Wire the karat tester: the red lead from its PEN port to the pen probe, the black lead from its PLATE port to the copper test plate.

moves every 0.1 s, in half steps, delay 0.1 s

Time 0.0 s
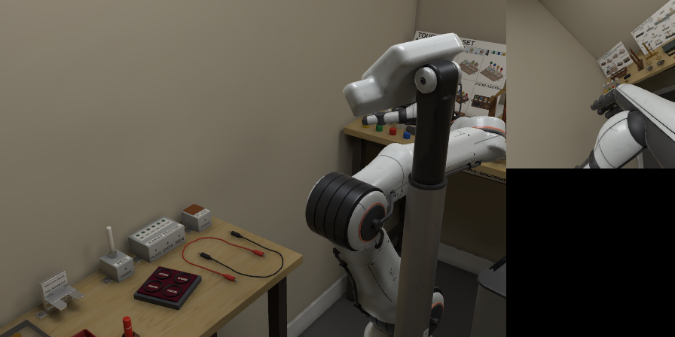C528 R574646591418518555557510582136t521485675i530648677m506649678r482650673l460647646e534632457

hold
Ri499500500m500498500
Ri497500500m500473498r500485502l500497502
Ri494500500m501437479r501441491l502469509
Ri493500499m502422446r502416458l509424494
Rm503443439r503428424l511413455
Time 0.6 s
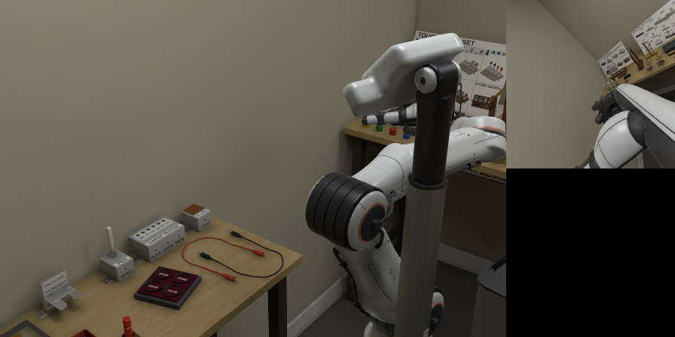C528 R574646591418518555557510582111t521484675i524647677m507586655r483590662l463611655e534632457

Rm502476456r501466433l506444432
Rr501494464l502483451
Rm500498491l501501481
Ri499501500m500500493r501501497l501502494
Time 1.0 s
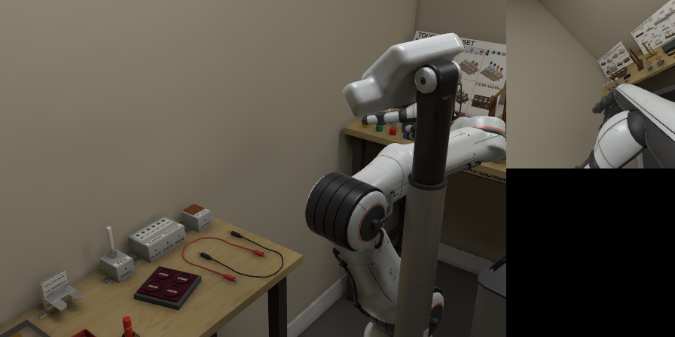C528 R574646591418518555557510582097t521484675i522643678m509561611r485557595l469554590e534632457

R497504507500494498500t500506501i499496500l501502494
R494510515501486496500t500511501i500490500
R488520528503476493500t500513501i500488500
R484530535507466493500t500513500i500489500
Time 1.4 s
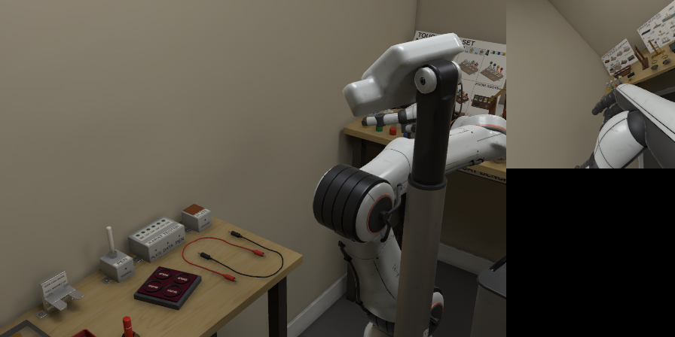C528 R572649593414520547549508587081t522495677i522633678m509562605r486557593l470556585e540627461

R477538542510458488500t500513500i500488500
R471544545514452486500t500513500i500488500
R464548542517450483500t500513500i500489500
R460550539521450482500t500512500i500488495
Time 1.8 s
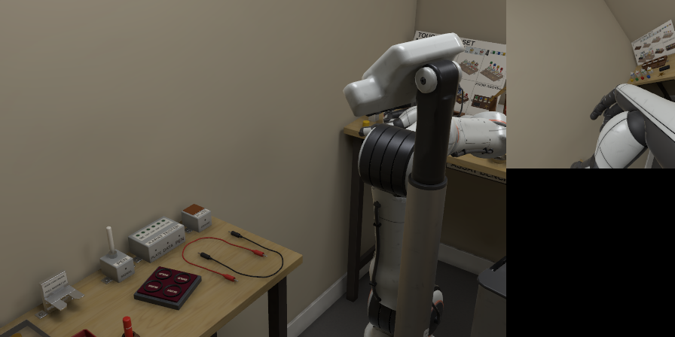C528 R565658601405527517516495599058t522511677i521619678m509562605r486557593l470556585e561618480

R453552536523452482500t500510498i500488489
R450550531524454484500t500509494i501488482
R445552525526454484500t500510486i502489483
R444550519528456483500t501509484i502490490
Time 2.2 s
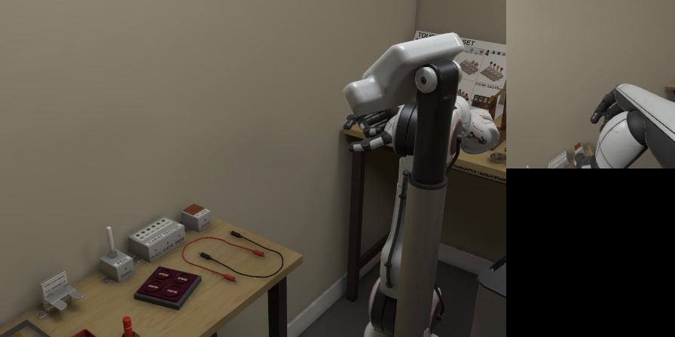C528 R555670606409540489478477595036t522525670i523602660m509562605r486557593l470556585e575618501

R442550516530456483500t500503492i502490497
R439552514530456485500t501505491i501494500
R439552510528456485500t502510494i501494500
R437552508530454485500t502511494
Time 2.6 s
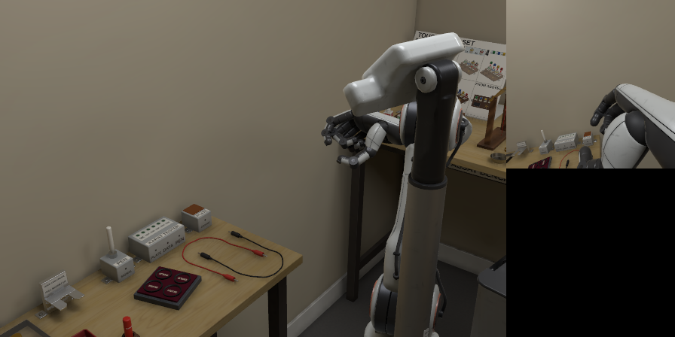C528 R542682608422555470445463575023t523533656i525593657m509562605r486557593l470556585e579622518

R438550504530454487500t501509498
R438550502528454487500t500504500
R435550501526454488500
R435552499526452486500t500501500
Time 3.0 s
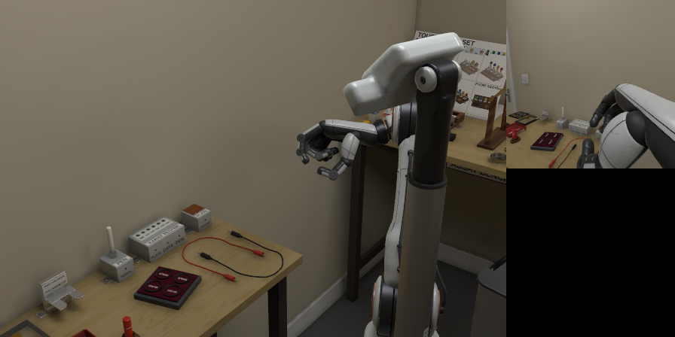C528 R530694609441570459420457541013t524542655i525591657m509562605r486557593l470556584e577628532

R437552496526452486500t500499499i500498499
R439550496524452488500t501503498i501494497m500500497r500500498l500500498
R439548496522452488500t501500500i500498499m500501500r500500501l500499500
R438550494522450488500t500504499i500497499m500500498r500500499l500500499
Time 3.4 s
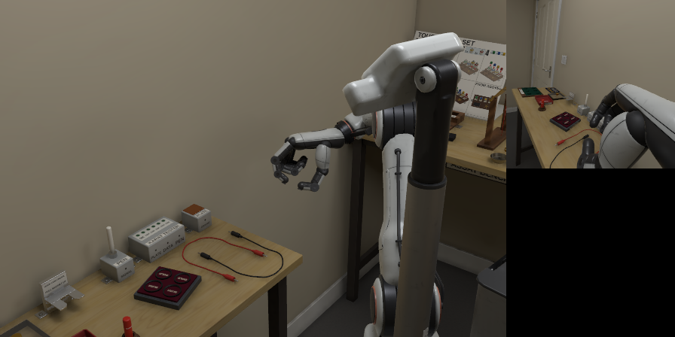C528 R517707608465583456408462501010t525543654i526587655m509562603r486557592l470556583e569635543

R438550492522450486500t500500501i499503501m500500502r500500501l501500501
R440550492522452486500
R441548489520452487500t500499501r500500501
R443548489520450487500
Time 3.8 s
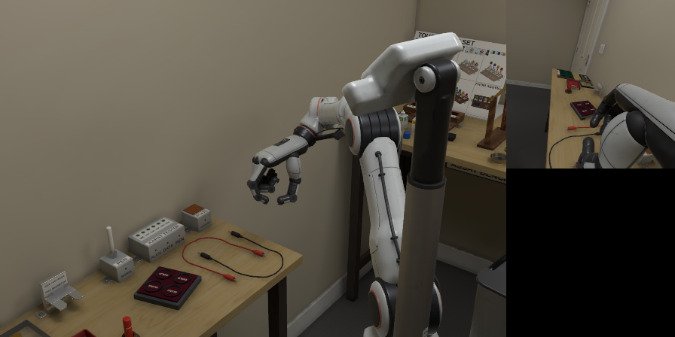C528 R505719606491592462412474460011t524543654i525590656m509562605r486557593l470556584e557642551

R441550489520450485500
R441550489520450485500
R447548488518454487500
R454542491516460487500
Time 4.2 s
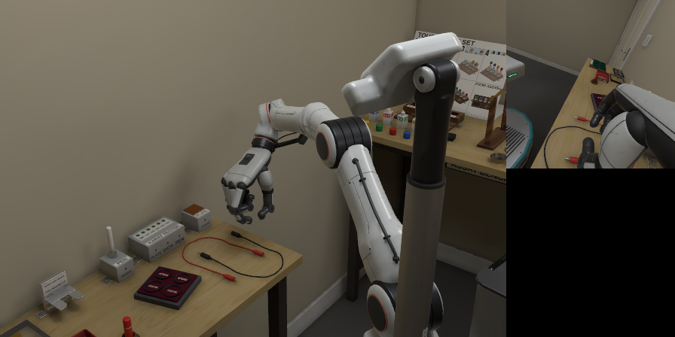C528 R494730605513596476432492428011t524543655i525590656m509562605r486557594l470556584e542650555

R466540493513470490500
R477540494507480495500
R491526497504490499500
R498510498
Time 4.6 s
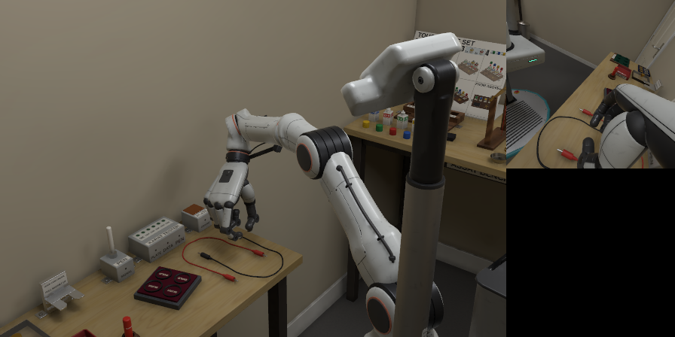C528 R489739605522596485445500417011t524543655i525590656m509562605r486557594l470556584e535655555

hold
R502498500500502500500
R502498500
hold
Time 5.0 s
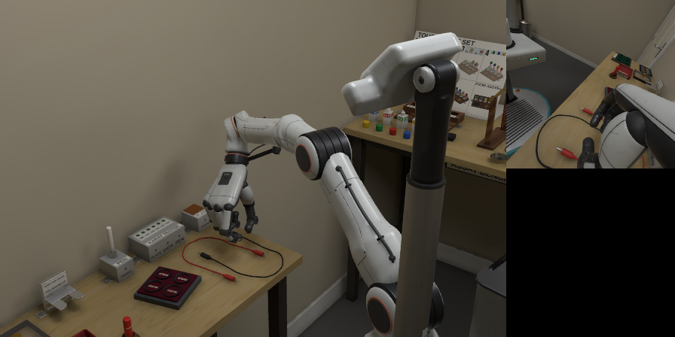C528 R489739605522597485444500417011t524543655i525590656m509562605r486557594l470556584e535655555

R510506500
R523518506500502500500
R536534510500504500500
R541548514500504500500
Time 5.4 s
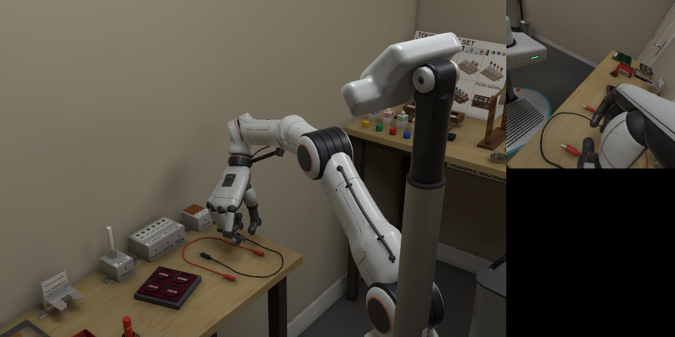C528 R493743606522596485443500418011t524543655i525590656m509562605r486557594l470556584e537656556

R532552509500504502500
R519546505
R508528501502500500500
R502508500
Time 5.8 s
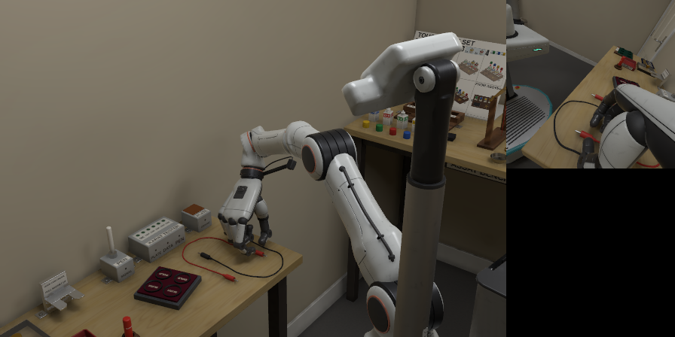C528 R497753608521596484441499419011t524543655i525590656m509562605r486557594l470556584e539658559

hold
hold
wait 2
R502498498
R501496496
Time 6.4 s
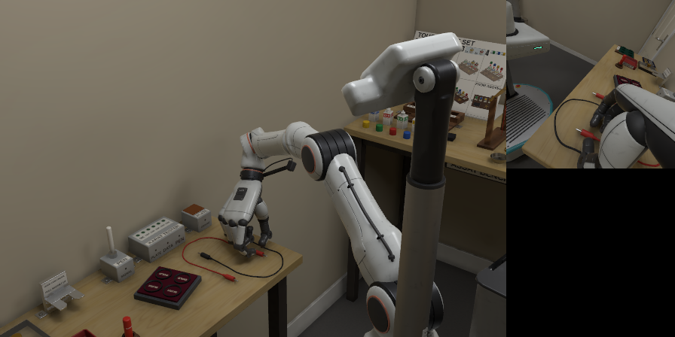C528 R498753608521597485442500419011t524543655i525590656m509562605r486557594l470556584e539658559

hold
hold
hold
R502500500
R500504500
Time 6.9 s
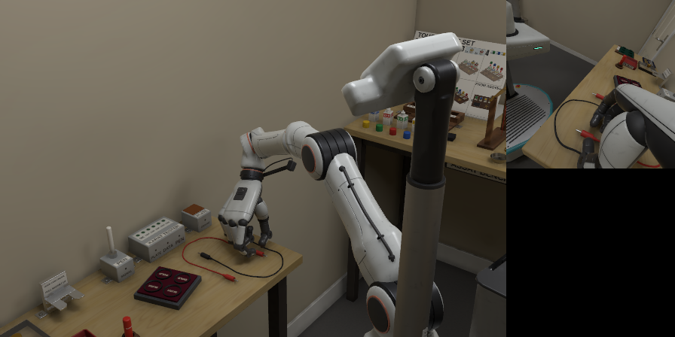C528 R498753608521597485442500419011t524543655i525590656m509562605r486557594l470556584e539657558

R498506498
R498508498
R500510498
R502510498
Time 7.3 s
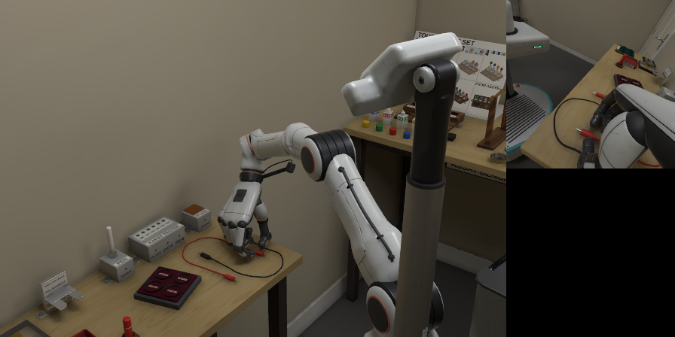C528 R497755608521597485442500419011t524543655i525590656m509562605r486557594l470556584e538659559

R502510498
R502510498
R502510498
R502498498
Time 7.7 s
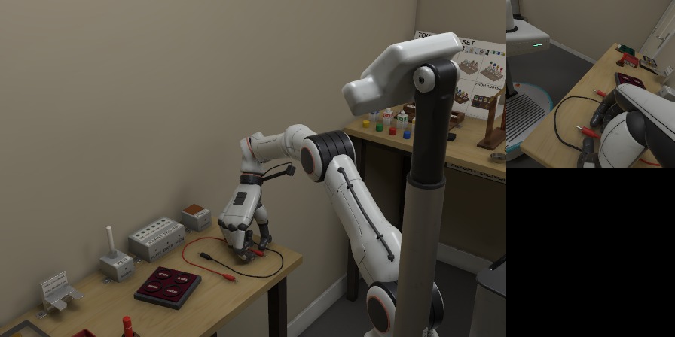C528 R497756608521597485441500419011t525544654i525590656m509562605r486557594l470556584e538659559

Ri500500501
hold
hold
hold
hold
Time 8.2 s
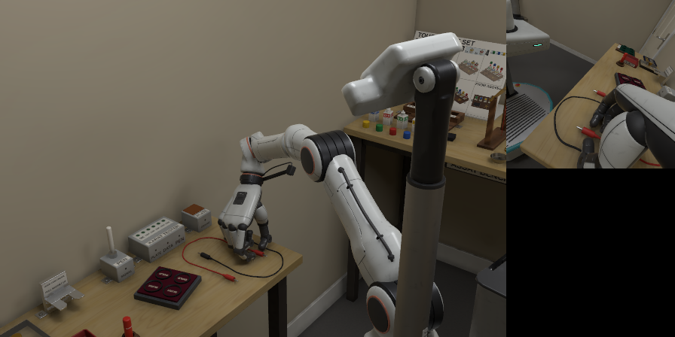C528 R497756608521597485442500419011t525543654i525590656m509562605r486557594l470556584e538659559

Rt500505500i500495500
hold
hold
R500500500t500503500i501495500
R500502500i501495500
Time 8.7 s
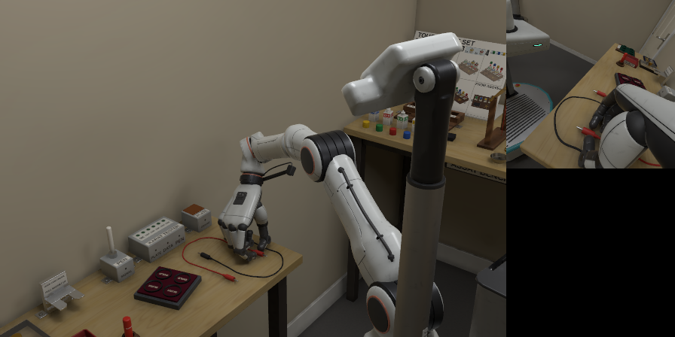C528 R497756608521597485442500419004t525548654i525585656m509561605r486557594l470556584e538659559

hold
R502500498t499503500i500495500
Ri500495500
Rt500499500i499500500
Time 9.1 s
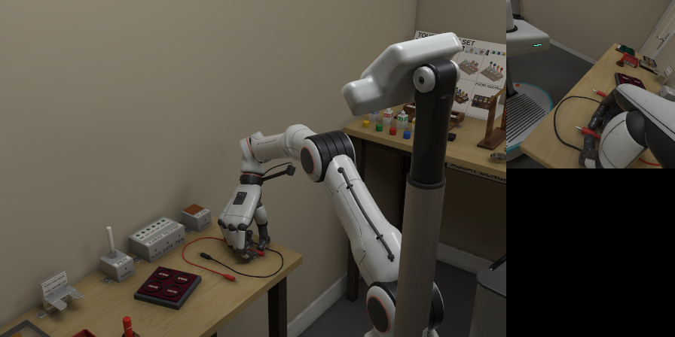C528 R497756608521597485441500419000t524550654i526580657m509561605r486557594l470556584e538659559

R502502498t501506497i501494496m500500498r500500498l500500498
Rt502514493i503487492m500500495r500500496l500500496
Rt503520490i504481489r500500496l501500496
Ri503483490m500500495r500500496l501501496
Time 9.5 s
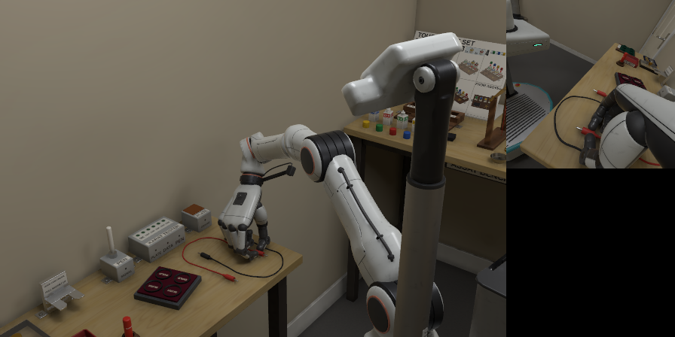C528 R497756608521597485442500419000t525552653i527578655m509562601r486557590l470556581e538659559

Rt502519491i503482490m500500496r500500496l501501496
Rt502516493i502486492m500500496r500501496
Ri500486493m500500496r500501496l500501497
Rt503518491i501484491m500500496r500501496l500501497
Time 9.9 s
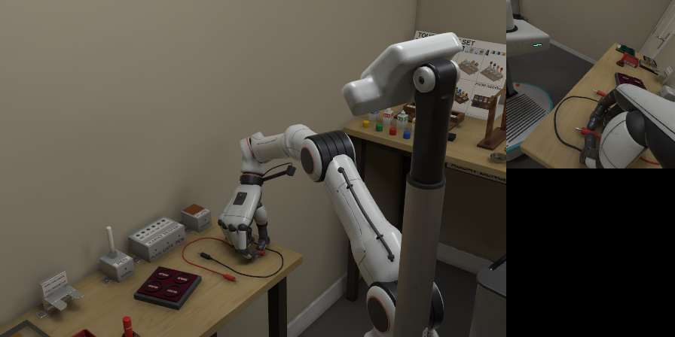C528 R497756608521597485442500419000t525552654i529578655m509562596r486558585l470557577e538659559

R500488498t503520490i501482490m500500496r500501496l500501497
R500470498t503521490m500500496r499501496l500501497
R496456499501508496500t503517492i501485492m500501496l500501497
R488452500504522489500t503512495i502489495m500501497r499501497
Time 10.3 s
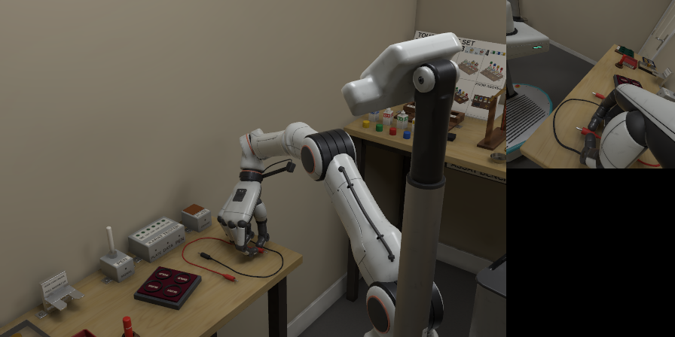C528 R497751608522596485440501420000t524553654i526578656m509562591r486559581l469559573e539657558

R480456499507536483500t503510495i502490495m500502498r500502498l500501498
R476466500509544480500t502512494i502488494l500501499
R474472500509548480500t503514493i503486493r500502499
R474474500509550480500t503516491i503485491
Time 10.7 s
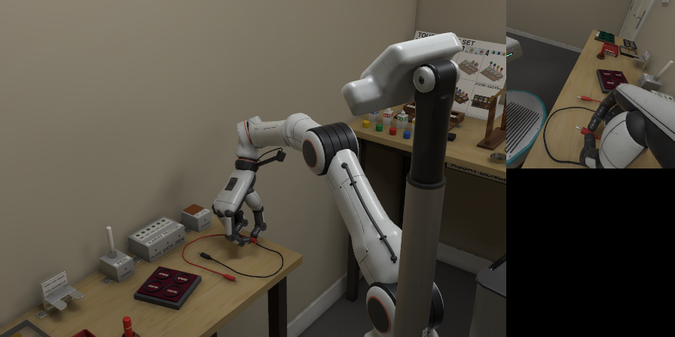C528 R492743608531593482419515443000t525552654i526578657m509564589r486560579l468560571e539651553

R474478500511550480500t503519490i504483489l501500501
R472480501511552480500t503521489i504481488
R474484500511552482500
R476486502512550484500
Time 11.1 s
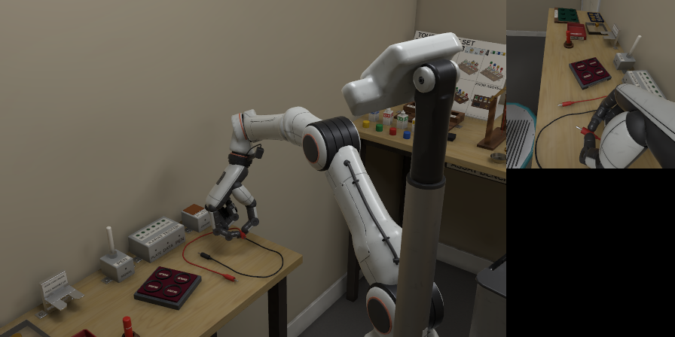C528 R486739608537589474408532478000t525552654i526578656m509564589r486561579l469560572e539646548

R476486502512550484500
R476488500512550486500
R476490500514552486500
R478492500514550486500
